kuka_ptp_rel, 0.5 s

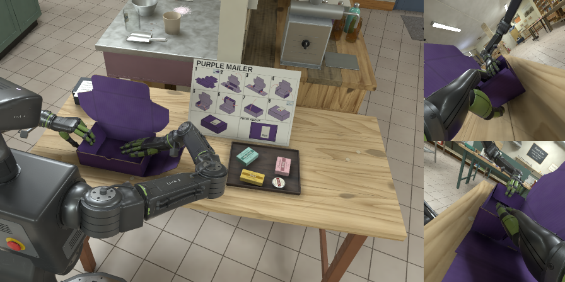R joints 71 41 -89 75 135 -64 -76, 464 -117 6, -20 25 -95, -4 96 26, 27, tips 51 105 74, 27 141 100, 4 153 102, -18 145 97, -40 123 85. L joints 44 51 -57 88 136 -56 -85, 457 129 40, 5 -57 -82, -5 82 -58, 57, tips 15 -14 125, 24 -86 125, 6 -86 125, -10 -40 70, -21 -39 59. Torso joints 365. Base. Camera -376 -567 1051, 70 17 -70, 28 -96 5

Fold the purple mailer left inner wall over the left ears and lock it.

R: GRIP(27.6)
R: SET_thumb({thumb_x -0.4, thumb_y 0.1, thumb_z 1.4})
L: GRIP(49.7)
L: SET_index({index_x 0.1, index_y 3.6, index_z 0.0})
L: SET_middle({middle_x 0.8, middle_y 3.4, middle_z 0.2})
L: SET_ring({ring_x 1.3, ring_y 1.1, ring_z -1.1})
